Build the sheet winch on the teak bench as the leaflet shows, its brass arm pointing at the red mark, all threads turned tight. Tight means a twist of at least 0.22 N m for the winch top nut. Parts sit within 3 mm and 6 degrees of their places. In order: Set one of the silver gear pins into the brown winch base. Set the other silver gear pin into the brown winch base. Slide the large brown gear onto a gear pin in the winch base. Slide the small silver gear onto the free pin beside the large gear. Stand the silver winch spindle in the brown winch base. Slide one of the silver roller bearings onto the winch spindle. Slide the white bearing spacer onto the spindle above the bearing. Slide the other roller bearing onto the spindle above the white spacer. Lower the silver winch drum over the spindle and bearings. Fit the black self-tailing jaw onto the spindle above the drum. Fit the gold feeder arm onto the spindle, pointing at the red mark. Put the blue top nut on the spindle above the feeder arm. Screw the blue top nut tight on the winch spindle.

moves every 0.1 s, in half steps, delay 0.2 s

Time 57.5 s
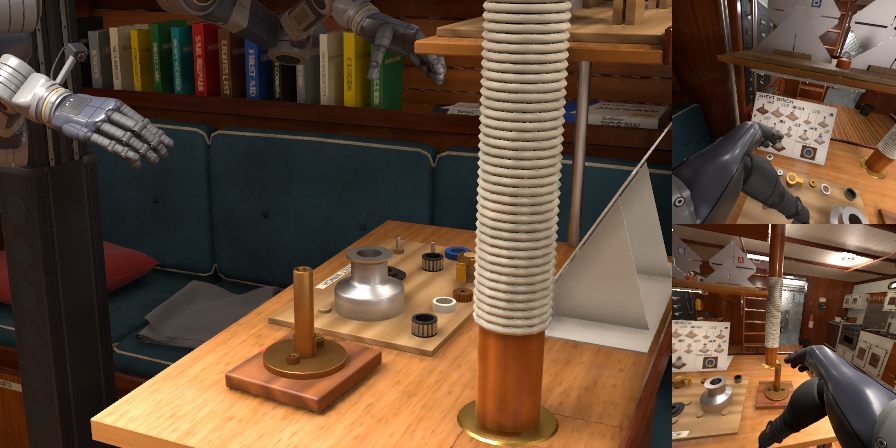C517 R431572583568572511554460426096t515488623i521606624m504606625r487607622l472604602e350583656 L530557656505571430400504497096t515512623i521394624m504394625r487393622l472396602e474546762

L490512501e498484506
L494504500
L496500500
hold
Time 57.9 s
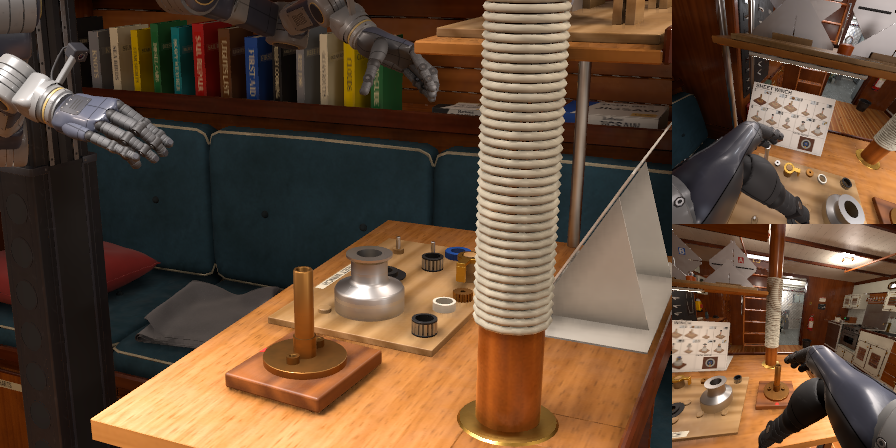C517 R431572583568572511554460426096t515488623i521606624m504606625r487607622l472604602e350582656 L527561655502570429400500498096t515512623i521394624m504394625r487393622l472396602e474543764

hold
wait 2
L494498500
hold
hold
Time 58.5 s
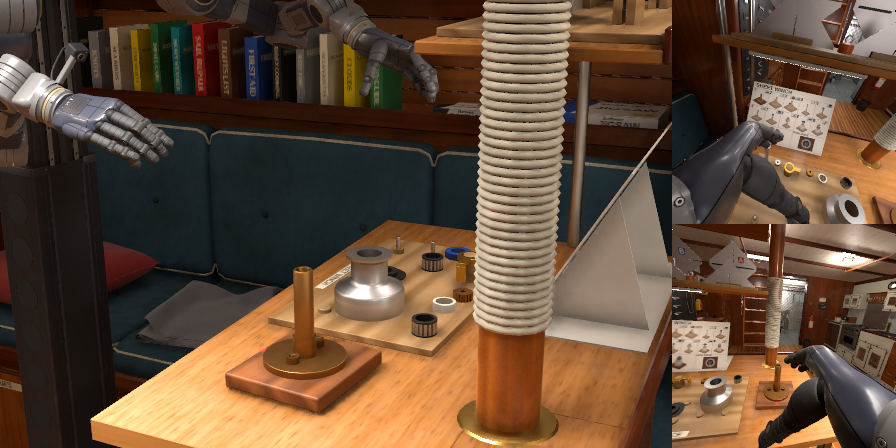C517 R431572583568572511554460426096t515488623i521606624m504606625r487607622l472604602e350582656 L527561656502570429400500498096t515512623i521394624m504394625r487393622l472396602e474543764

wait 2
R500498500502500498500
R508498500504500496500
R518496499505498492500e511508491
R526494500509498489500e519512487
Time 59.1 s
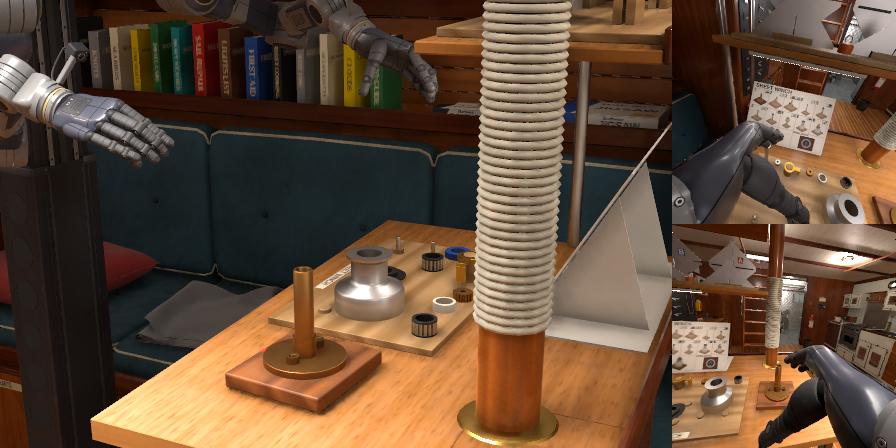C517 R433572583569571512553461425096t515488623i521606624m504606625r487607622l472604602e350583656 L527561656502570429400500498096t515512623i521394624m504394625r487393622l472396602e474543764

R534492500511498489500e523516481
R542490501513496487500e524518474
R550486503515494485500e526518468
R554486505515494485500e528520464
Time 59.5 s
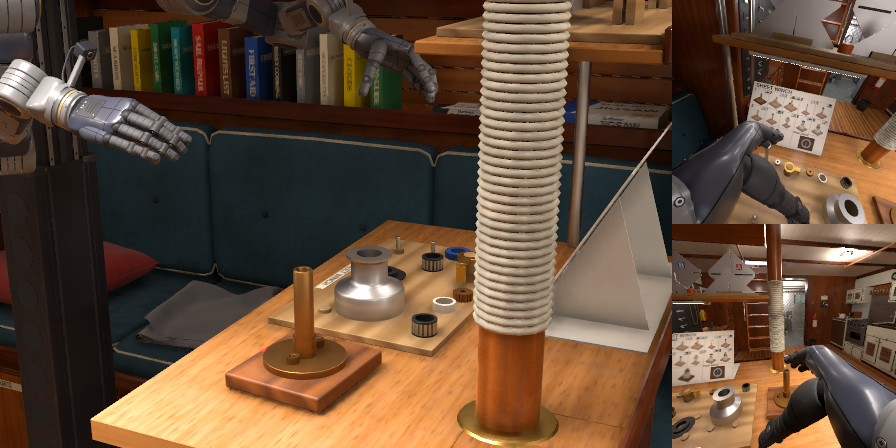C517 R441570583575564519552462423096t515488623i521606624m504606625r487607622l472604602e355586651 L527561656502570429400500498096t515512623i521394624m504394625r487393622l472396602e474543764

R559486506515492487500e527520458
R563486510515490489500e529520450
R565488514514488493500e527518444
R565492516514488495500e524516440
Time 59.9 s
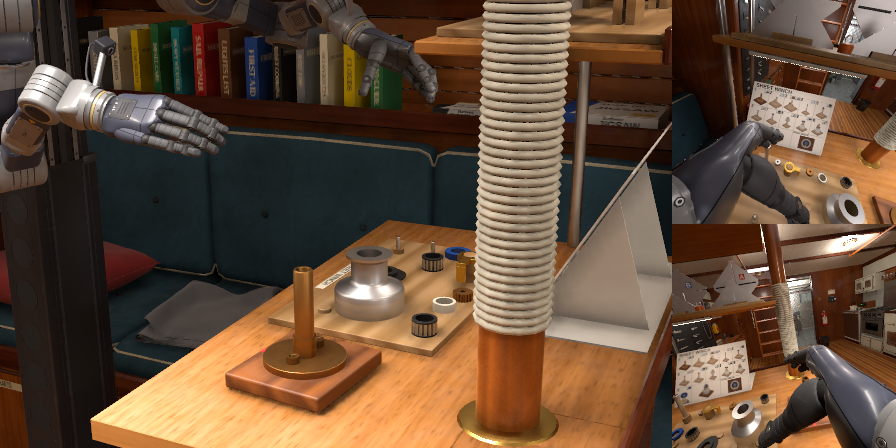C517 R455567585579553531554467422096t515488623i521606624m504606625r487607622l472604602e361591642 L527561656502570429400500498096t515512623i521394624m504394625r487393622l472396602e473543764

R563496518512488499500e520512437
R557506520510488503500e516510433
R552514523506488508500e510506433
R545524521505488512500e506502432
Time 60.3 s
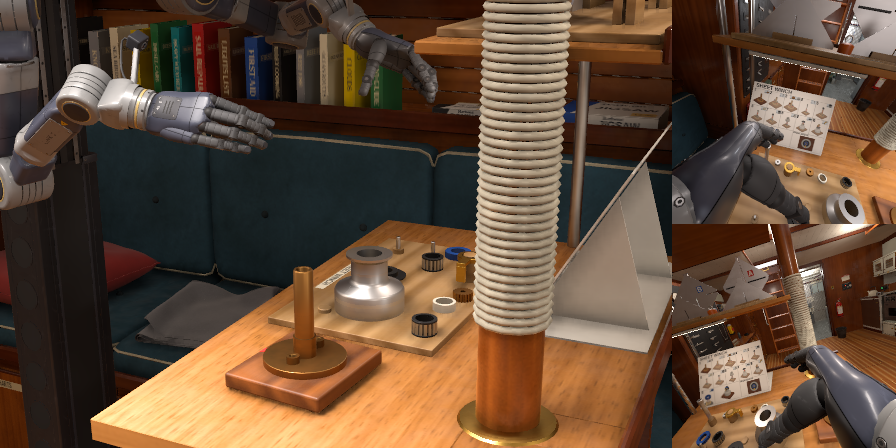C517 R470566590575550544561474425096t515488623i521606624m504606625r487607622l472604602e366594628 L527561656502570429400500498096t515512623i521394624m504394625r487393622l472396602e473543764

R537536518505490514500e502498434
R529546516503492516500e496496436
R521550513501494520500e494492438
R515554509499496520500e492490442
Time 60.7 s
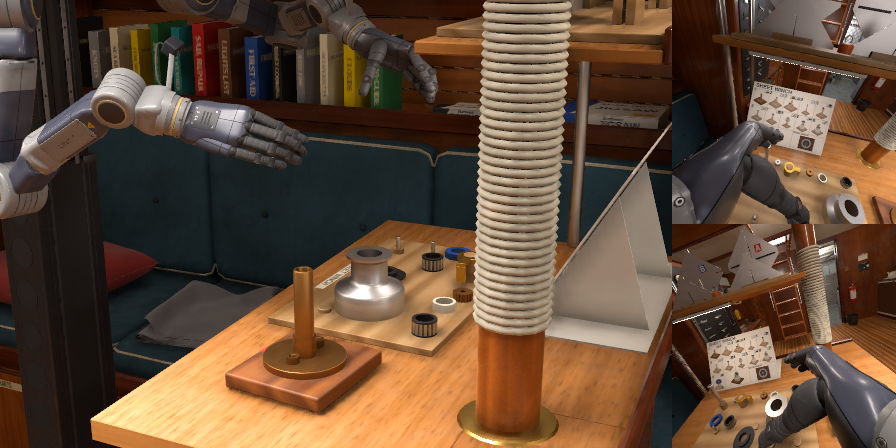C517 R479574594565556551569483430096t515488623i521606624m504606625r487607622l472604602e366594613 L527561656502570429400500498096t515512623i521394624m504394625r487393622l472396602e473543764

R506556506499498518500e489490449 L496498500
R500556500499500518500e487490455
R494552498499500518500e490488461
R492544497497500514500e490488467
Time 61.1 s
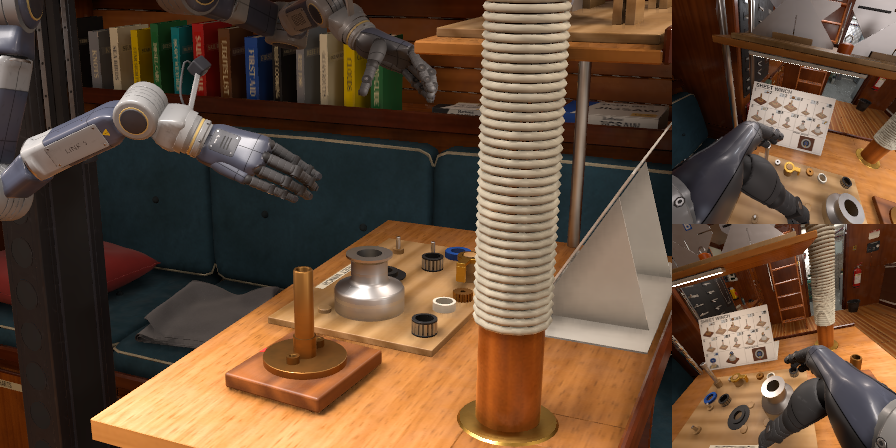C517 R481587596555565552572494431096t515488623i521606624m504606625r487607622l472604602e364591602 L527561656502570429400500498096t515512623i521394624m504394625r487393622l472396602e473543764

R492534497497500510500e492490474
R492524497499500508500e495494482
R494512498e499496488
hold
